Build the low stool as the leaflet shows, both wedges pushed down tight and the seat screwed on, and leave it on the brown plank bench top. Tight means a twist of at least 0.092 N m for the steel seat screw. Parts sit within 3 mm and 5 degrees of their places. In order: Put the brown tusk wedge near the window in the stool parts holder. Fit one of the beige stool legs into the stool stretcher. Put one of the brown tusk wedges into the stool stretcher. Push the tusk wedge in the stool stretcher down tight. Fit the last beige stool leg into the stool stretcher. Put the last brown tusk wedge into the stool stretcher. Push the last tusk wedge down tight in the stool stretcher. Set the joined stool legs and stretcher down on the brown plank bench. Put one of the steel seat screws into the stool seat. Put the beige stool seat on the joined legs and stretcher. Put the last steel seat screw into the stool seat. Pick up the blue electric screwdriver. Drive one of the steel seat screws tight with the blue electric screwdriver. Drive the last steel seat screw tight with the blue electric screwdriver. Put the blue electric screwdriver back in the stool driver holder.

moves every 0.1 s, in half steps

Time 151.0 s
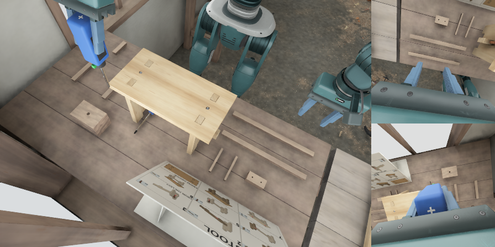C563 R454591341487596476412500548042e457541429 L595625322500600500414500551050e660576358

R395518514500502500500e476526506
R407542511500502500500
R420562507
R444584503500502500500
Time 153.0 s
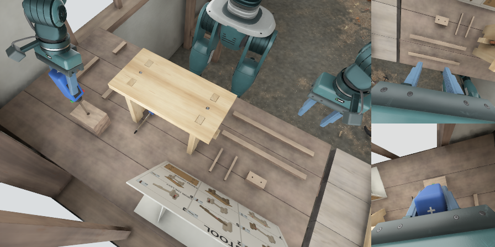C563 R427634342486596477414500550042e449565427 L595625322500600500414500551050e660576358

R500532502
R498542500
R500550500
R500552500
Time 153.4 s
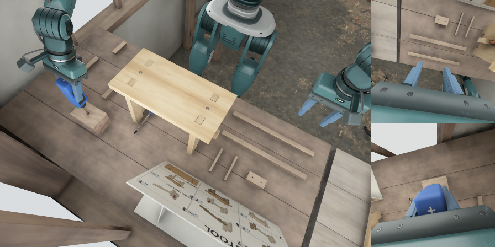C563 R427644342487596477414500550042e449570426 L595625322500600500414500551050e660576358

R500544500e505518491
R500530500
R500520500500500500524
R500510500
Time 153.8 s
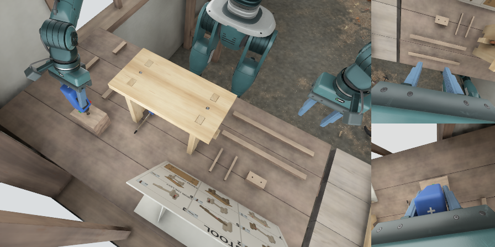C563 R427650342487596477414500551050e450574425 L595625322500600500414500551050e660576358

hold
R500502500
hold
hold
